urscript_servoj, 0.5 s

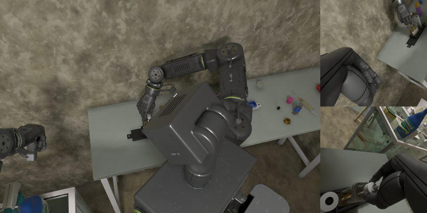R joints 101 63 -121 104 129 -54 -78, 434 -229 1009, 0 0 -100, -14 99 0, 7, tips 12 25 104, 13 52 105, 6 37 59, -8 34 52, -18 33 47. L joints 131 63 -110 112 119 -62 -10, 458 185 1255, 0 0 -100, -54 84 0, 0, tips 17 -37 67, 14 -40 105, 5 -37 63, -8 -34 56, -18 -33 50. Torso joints 818. Base. Camera -45 239 1902, 42 -47 -78, -75 -66 0
servoj([1.7616, 1.1050, -2.1055, 1.8213, 2.2433, -0.9425, -1.3534]) # right
rq_move(231) # right
set_thumb([0.012, 0.025, 0.104]) # right
set_index([0.013, 0.052, 0.105]) # right
set_middle([0.006, 0.037, 0.059]) # right
set_ring([-0.008, 0.034, 0.052]) # right
set_little([-0.018, 0.033, 0.047]) # right
servoj([2.2861, 1.0911, -1.9275, 1.9620, 2.0775, -1.0743, -0.1781]) # left
rq_move(255) # left
set_thumb([0.017, -0.037, 0.067]) # left
set_index([0.014, -0.040, 0.105]) # left
set_middle([0.005, -0.037, 0.063]) # left
set_ring([-0.008, -0.034, 0.056]) # left
set_little([-0.018, -0.033, 0.050]) # left
set_torso([0.818])
set_base([0.000, 0.000, 0.0000])

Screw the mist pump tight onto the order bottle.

servoj([1.8785, 1.2536, -2.2205, 2.0711, 1.7597, -0.6105, -0.4458]) # right
rq_move(255) # right
set_thumb([0.014, 0.033, 0.102]) # right
set_index([0.014, 0.043, 0.103]) # right
set_middle([0.006, 0.037, 0.054]) # right
set_ring([-0.008, 0.034, 0.049]) # right
set_little([-0.018, 0.034, 0.044]) # right
servoj([2.2926, 1.0855, -1.9223, 1.9527, 2.0858, -1.0842, -0.1785]) # left
set_index([0.014, -0.041, 0.106]) # left
set_middle([0.005, -0.037, 0.064]) # left
set_torso([0.813])
set_base([0.000, 0.000, 0.0004])
